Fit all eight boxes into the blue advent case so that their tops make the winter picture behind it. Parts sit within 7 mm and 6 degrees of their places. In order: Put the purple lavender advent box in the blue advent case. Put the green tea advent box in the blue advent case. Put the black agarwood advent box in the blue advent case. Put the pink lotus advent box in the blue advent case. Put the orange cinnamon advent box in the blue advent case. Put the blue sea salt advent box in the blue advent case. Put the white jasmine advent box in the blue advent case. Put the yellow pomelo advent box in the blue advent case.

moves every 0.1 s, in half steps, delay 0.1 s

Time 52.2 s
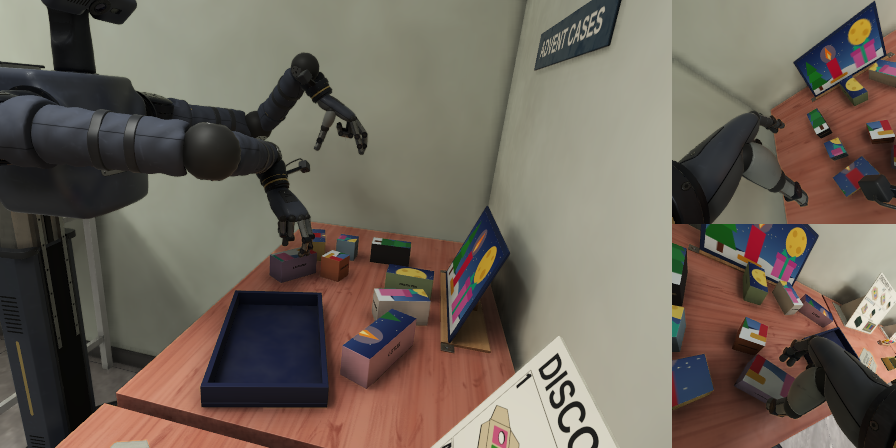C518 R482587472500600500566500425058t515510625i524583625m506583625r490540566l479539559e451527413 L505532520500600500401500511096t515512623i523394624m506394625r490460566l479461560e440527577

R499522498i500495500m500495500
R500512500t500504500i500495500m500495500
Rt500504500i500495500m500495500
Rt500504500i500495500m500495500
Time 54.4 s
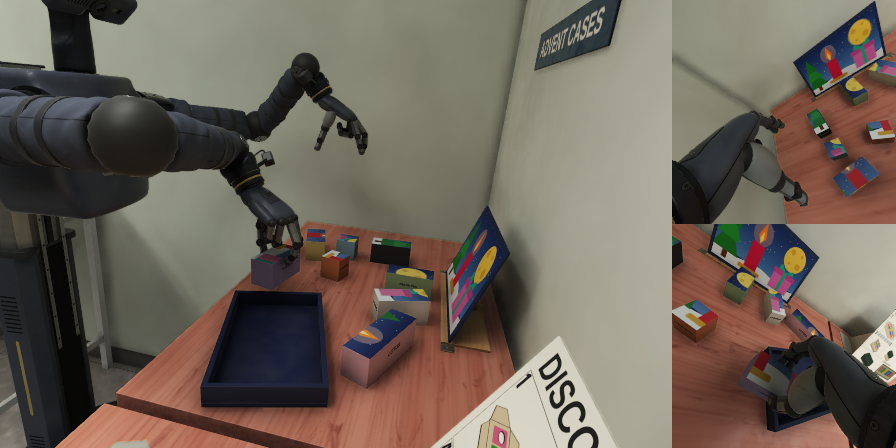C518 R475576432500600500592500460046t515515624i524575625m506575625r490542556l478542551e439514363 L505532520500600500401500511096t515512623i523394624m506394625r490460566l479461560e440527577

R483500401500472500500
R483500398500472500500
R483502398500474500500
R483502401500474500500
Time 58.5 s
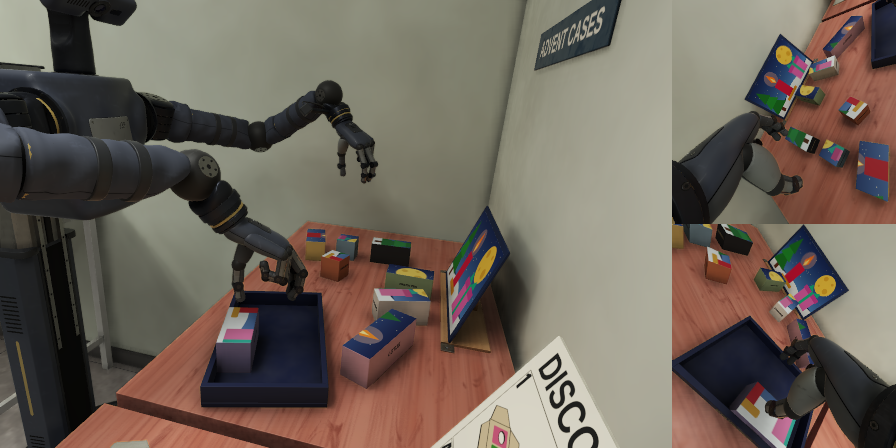C518 R481578403502600493594500534068t515505625i524588625m506588626r490541564l478540556e408514334 L517550512510599509434500575067t515494624i524413626m506412625r489460566l478461559e443535572

R573498572492466497500t500501500r500500502 L521536487503538495500
R573500572493466495500 L519540486503538495500
R574498571495468494500l500500502 L519540486503536492500
R571500571495468494500 L519540486503536492500
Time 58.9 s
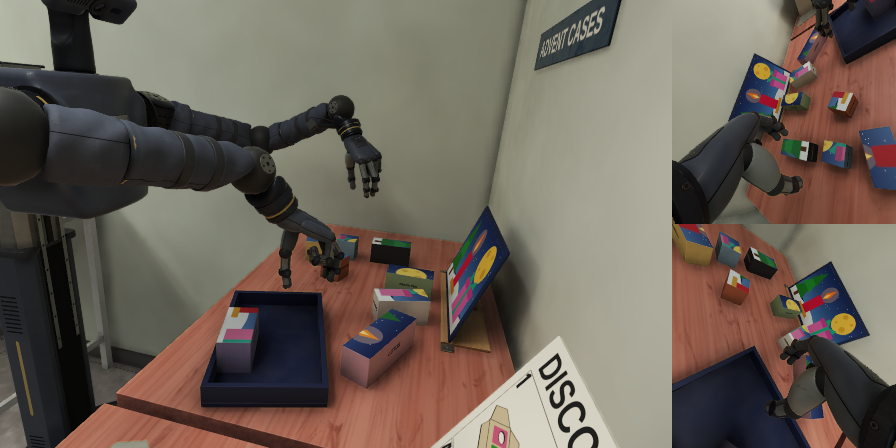C518 R497578419507599489582500557067t515506625i524588625m506588626r490541566l478539558e426513347 L522559509517598508458500591067t515494624i524413626m506412625r490460566l479461559e445538568

R571500571495466494500 L519540486502538493500
R573500572495466494500 L519542486502538493500
R574502571495466494500l501500500 L521544487502538493500
R573504569496466493500 L519544489500538494500
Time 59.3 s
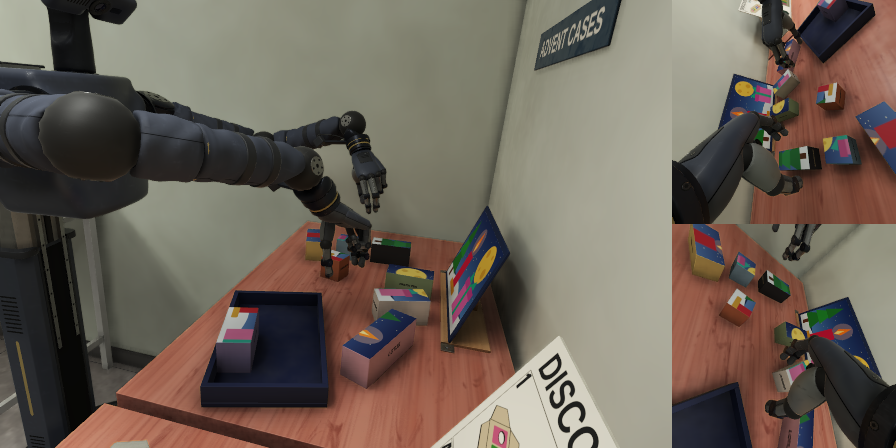C518 R514578435514598487565501576067t515506625i524588625m506588626r490541566l478539560e440515364 L527568505523597503486500599067t515494624i524413626m506412625r490460566l479461559e448542562

R572502568495468491500 L519544489499538493500
R570502566495468491500 L519542489501536492500
R565504560495466491500 L515536490500532494500
R554504551495466491500 L512524492499528496500
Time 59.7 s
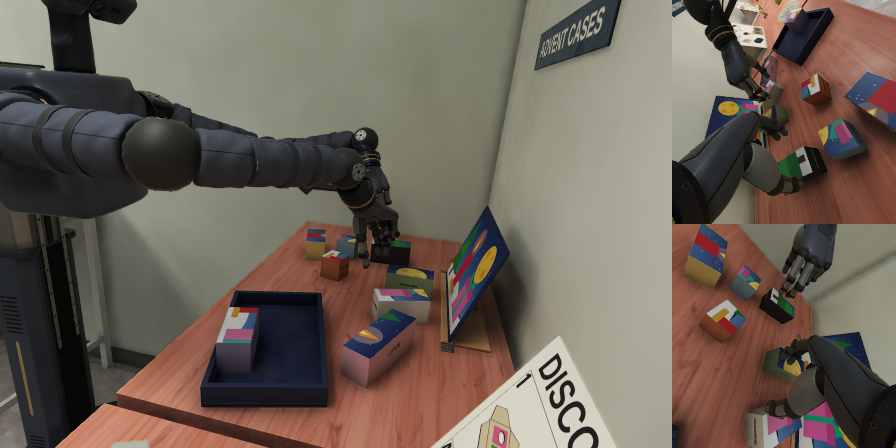C518 R529579450522597489544500590067t515506625i524588625m506588626r490541566l479539559e449523384 L531577503528596496513500599067t515494624i524413626m506412625r490460566l479461559e452544554

R539502535498472491500 L506512495499516496500
R525500520499478493500
R512500508499486496500
hold
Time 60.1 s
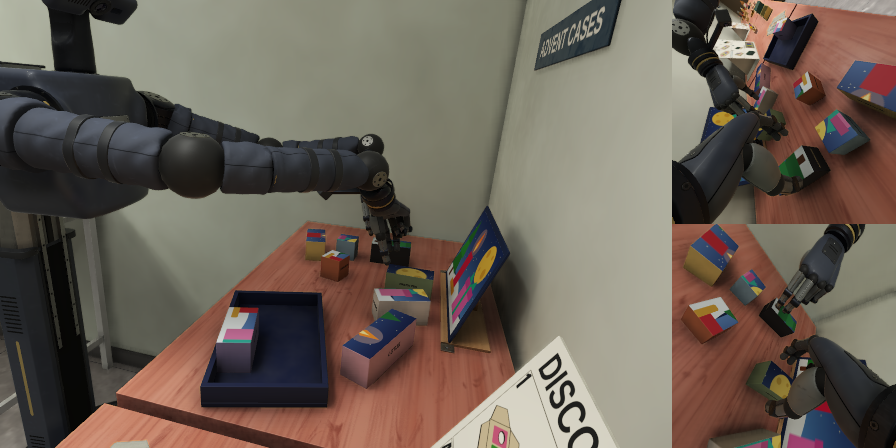C518 R536579456528596492528500596067t515506625i524588625m506588626r490541566l479539559e451527396 L532579502529595493520501598067t515494624i524413626m506412625r490460566l479461559e453544552

hold
hold
hold
B504500501
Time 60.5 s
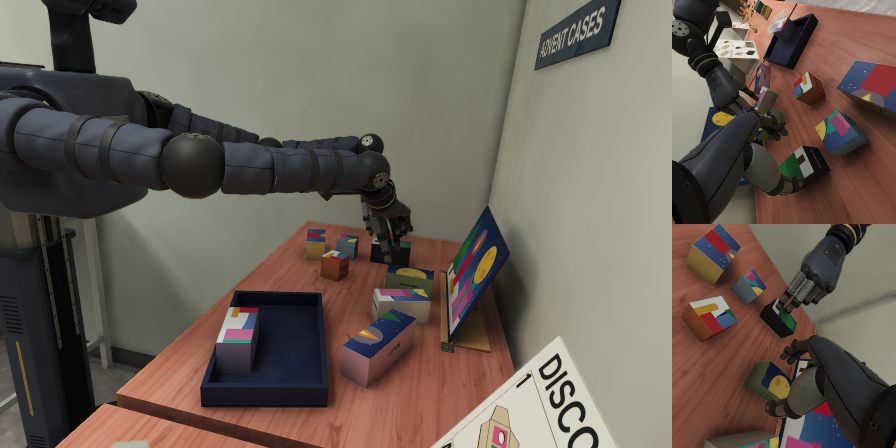C518 R536579456528596492527500596067t515506625i524588625m506588626r490541566l479539559e451527395 L532579502529595494520500598067t515494624i524413626m506412625r490460566l479461559e453544552

B515500502
B527500503
B532500504
B524500504
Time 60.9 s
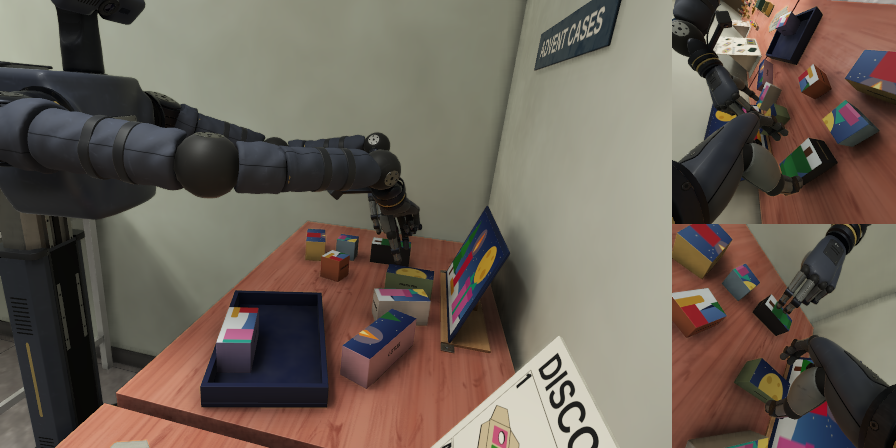C518 R546579456528596492527500596067t515506625i524588625m506588626r490541566l479539559e461527395 L542579502529595494519500598067t515494624i524413626m506412625r490460566l479461559e462544552

B510500502
hold
hold
hold
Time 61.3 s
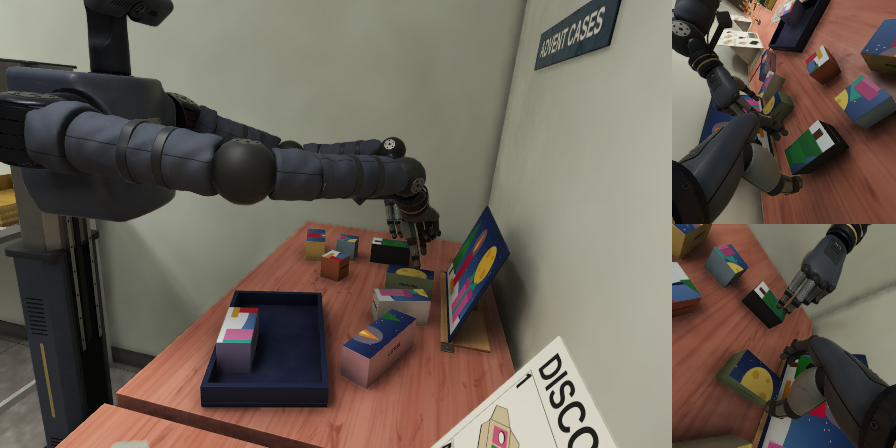C518 R550580456527596492526500596067t515506625i524588625m506588626r490541566l479539559e464526392 L546580503529596494519500598067t515494624i524413626m506412625r490460566l479461559e463544554

hold
R501502502
hold
hold
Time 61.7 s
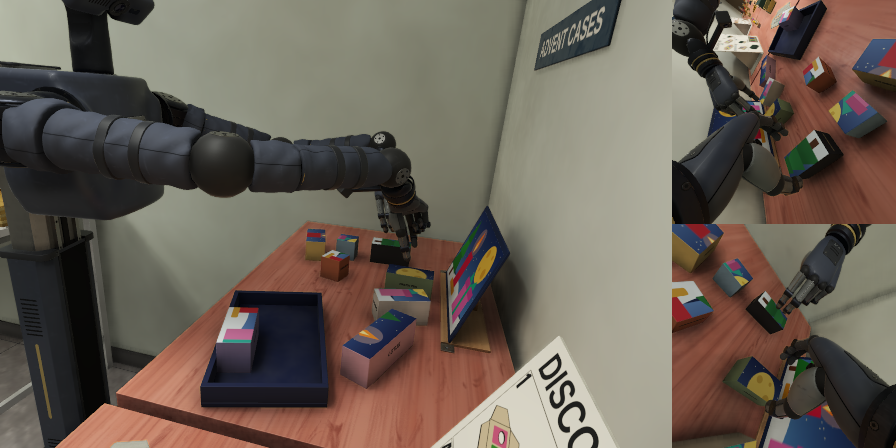C518 R548579456528596492526500596067t515506625i524588625m506588626r490541566l479539559e464527395 L543579503529595494519500598067t515494624i524413626m506412625r490460566l479461559e464544552

hold
hold
R493494501 L493494501
R502502499
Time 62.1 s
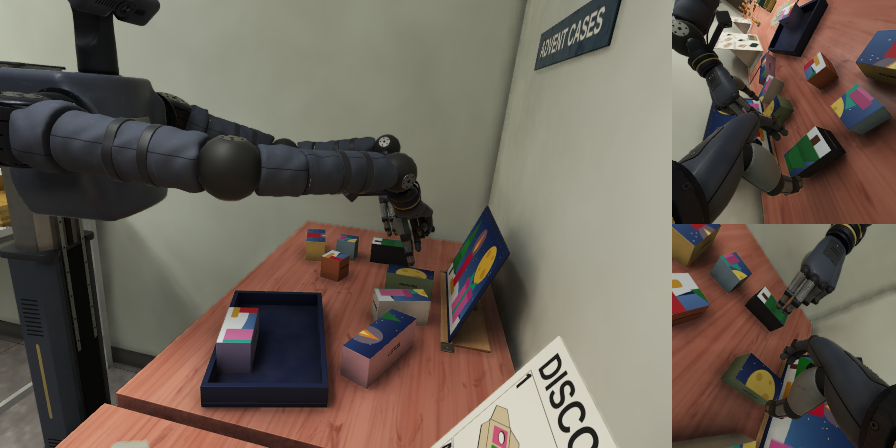C518 R548578456529596492526500596067t515506625i524588625m506588626r490541566l479539559e464527395 L543578503530595494519500598067t515494624i524413626m506412625r490460566l479461559e465544551

L504506499
hold
hold
R494516500t500504500i500495500m500495500
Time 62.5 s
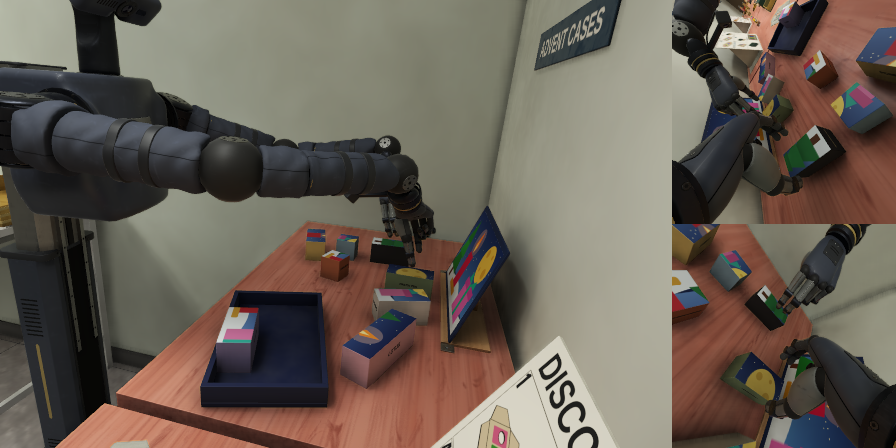C518 R548579456528596492526500596067t515506625i524588625m506588626r490541566l479539559e464527395 L544579503529595494519500598067t515494624i524413626m506412625r490460566l479461559e464544552

R496538498
R499548498t500504500i500495500m500495500
R503542500t500504500i500495500m500494500
R498528501t500504500i500495500
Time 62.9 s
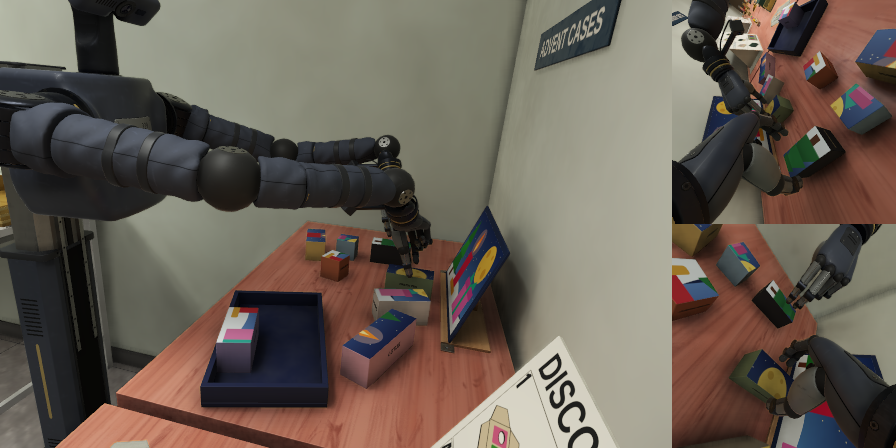C518 R548588456528596492526500596056t515510625i524582625m506582626r490541566l479539559e463532396 L544579502529595494519500598067t515494624i524413626m506412625r490460566l479461559e464544552

R498514501t500504500i500495500m500494500
Rt500504500i500495500m500494500
Rt500504500i500495500m500499500
Rt500501500i500499500m500498499
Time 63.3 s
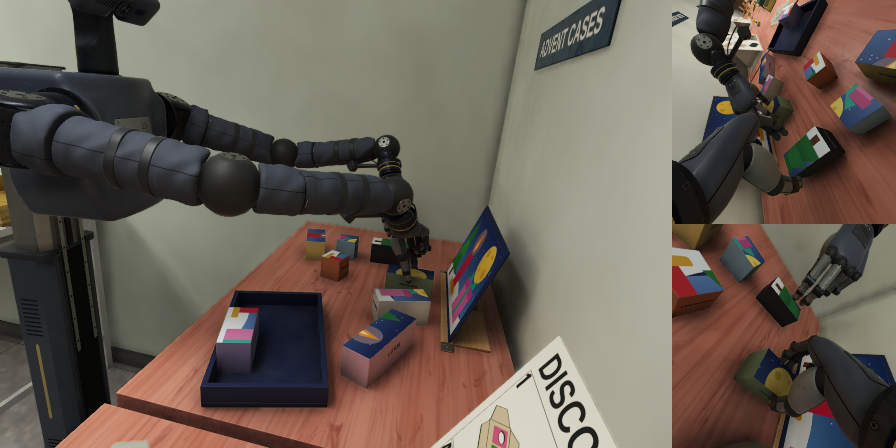C518 R548590456528596492526500596048t515513625i524576626m506577626r490541566l479539559e463533397 L544579503529595494519500598067t515494624i524413626m506412625r490460566l479461559e464544552

R499500498t500506499i500498499m500497498r500500499l500500499
Rt500511498i499496499m500494498r500500497l500500497
Rt501512498
Rt501512499i499494500m500493499r500500497l501500497
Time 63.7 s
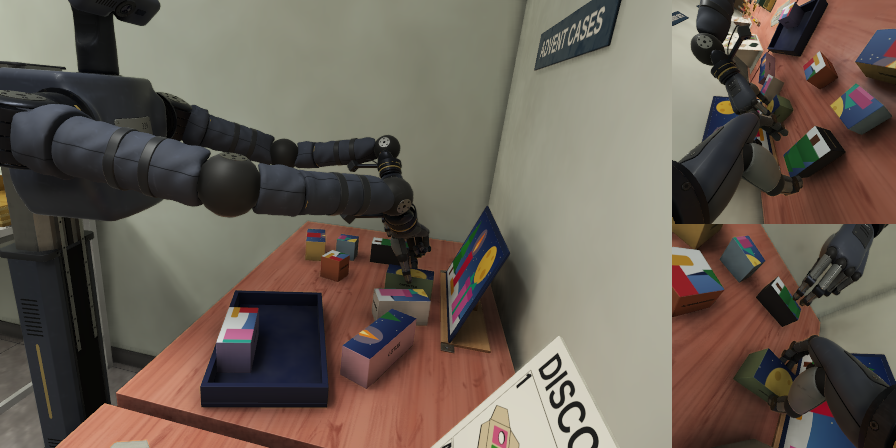C518 R548590456528596492526500596046t515515624i523576625m506576625r490540563l479539557e463533396 L544579503529595494519500598067t515494624i524413626m506412625r490460566l479461559e464544552

R500498500r500500497
R500490500l501501498
R500480500r500500497l500500498
R500462500
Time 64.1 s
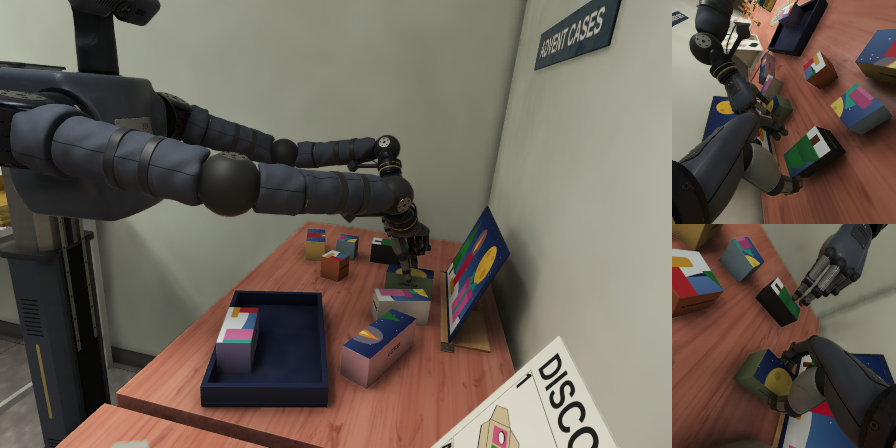C518 R548588456528596492526500596046t516515624i523576626m506575625r491540560l479540554e463532396 L544579503529595494519500598067t515494624i524413626m506412625r490460566l479461559e464544552

R497448497500502500500r499500497l500500498
R488438486500512500500e497454460
R478434471499522498500
R464442452500530500500r500501499l500501499
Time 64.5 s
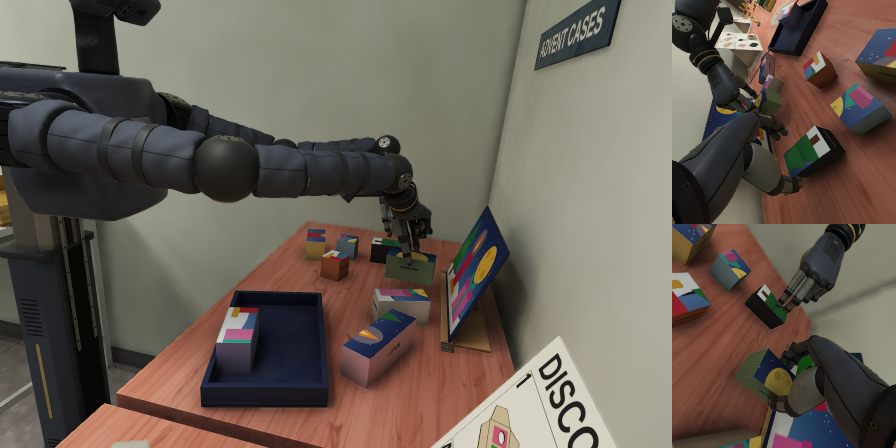C518 R546576453528595489535500594046t516515624i523576626m506575625r490540558l479540552e463523388 L544579503529595494519501598067t515494624i524413626m506412625r490460566l479461559e464544552

R454456437500534500500
R446476425500534500500
R441490422501534502500r500501499l500501499e455460412
R439496420501534502500
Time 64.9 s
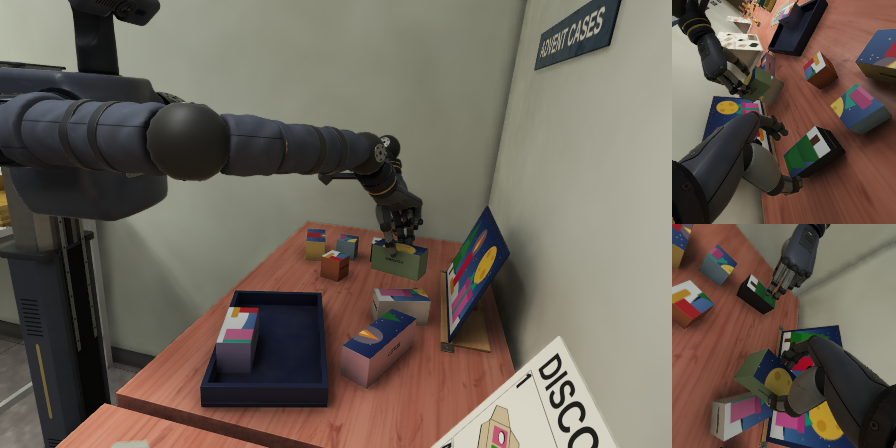C518 R534570437525595483558500582046t516515624i523576626m506575625r490541557l478541551e455513367 L544579502529595494519500598067t515494624i524413626m506412625r490460566l479461559e464544552

R439496420501534502500
R439498420501534502500t500512499r500502499
R441500419500534503500
R442500421498534501500
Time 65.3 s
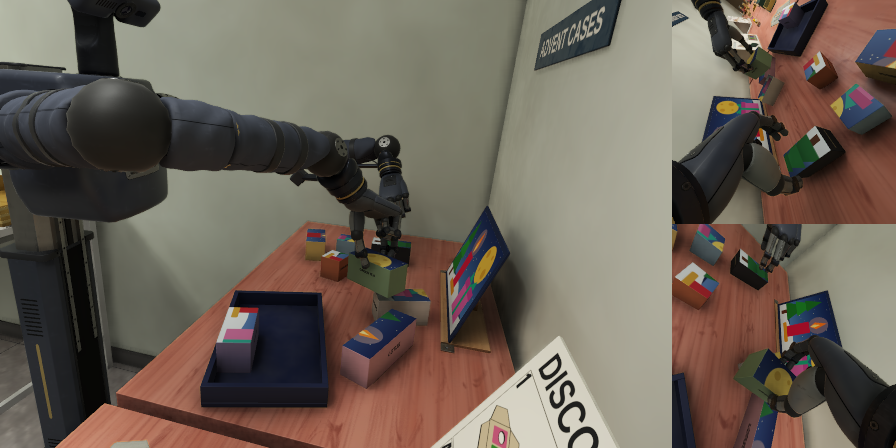C518 R521569418519596478577499564046t515515625i523576626m506575625r490543556l478542551e444510351 L544579503529595494519500598067t515494624i524413626m506412625r490460566l479461559e464544552

R442500421498534501500e445494445
R441500419500534503500e443494449
R442500418500534500500e440502452
R442504418500534500500e437506454
